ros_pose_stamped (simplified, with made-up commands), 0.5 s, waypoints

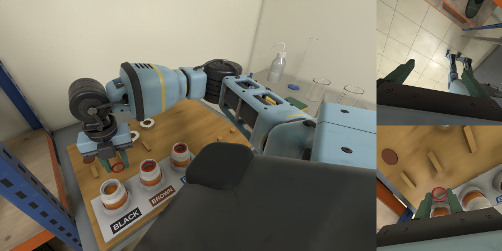R 469 -210 65, 0 0 -100, -60 -80 0, 35. L 261 344 294, 0 0 -100, 0 -100 0, 110. Base. Head -56 40. Camera 141 -71 454, 43 -64 -64, -83 -55 0
right_pose: {position: {x: 0.4689, y: -0.2104, z: 0.0653}, orientation: {x: 0.950, y: -0.313, z: -0.001, w: 0.002}}
right_gripper: {position: 0.0350}
left_pose: {position: {x: 0.2611, y: 0.3442, z: 0.2941}, orientation: {x: -1.000, y: 0.000, z: 0.000, w: 0.000}}
left_gripper: {position: 0.1100}
base: {forward: 0.0000, left: 0.0000, turn_left: 0.000}
head: {pan: -0.983, tilt: 0.693}

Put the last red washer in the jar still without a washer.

right_pose: {position: {x: 0.4228, y: -0.1618, z: 0.1291}, orientation: {x: 0.950, y: -0.313, z: -0.004, w: 0.003}}
right_gripper: {position: 0.0301}
left_pose: {position: {x: 0.2610, y: 0.3445, z: 0.2941}, orientation: {x: -1.000, y: 0.000, z: 0.000, w: 0.000}}
base: {forward: -0.0001, left: 0.0000, turn_left: 0.000}
